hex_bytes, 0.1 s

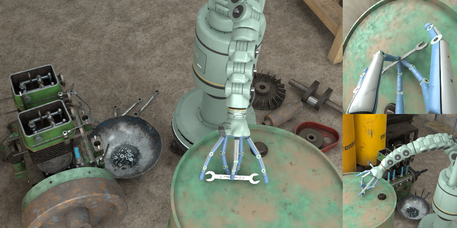R 240 1331 792, -3 74 -67, 2 67 74, 1, tips 0 -5 191, 102 -33 189, 4 6 191, -4 6 191, -104 -34 189. Camera 2221, 2 79 62, 100 -3 0

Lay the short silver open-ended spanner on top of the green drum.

7FC80380A800800800ED7800800800800800800800800800800800800800800800
